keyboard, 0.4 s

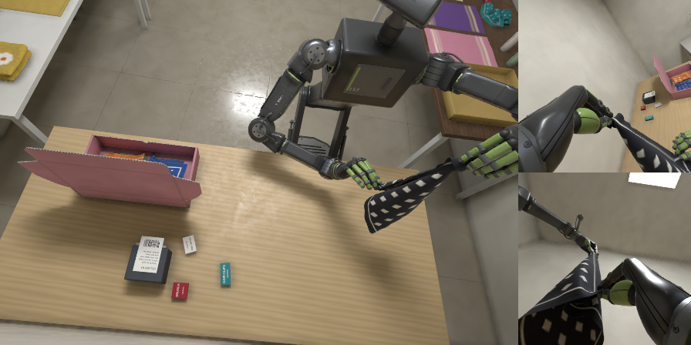R 432 760 336, 42 -35 -84, -15 -94 31, 0, tips 15 43 125, 21 53 126, 4 48 126, -13 47 121, -28 49 109. L 497 489 278, -48 86 -20, 79 52 33, 0, tips 16 -44 125, 23 -53 126, 4 -47 125, -13 -47 122, -27 -49 110. Base. Camera 1082, 9 90 42, 100 -10 0

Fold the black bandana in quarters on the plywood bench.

R> a20 r1 w2 i10 e4 j5 L> d10 f16 w2 q7 l1
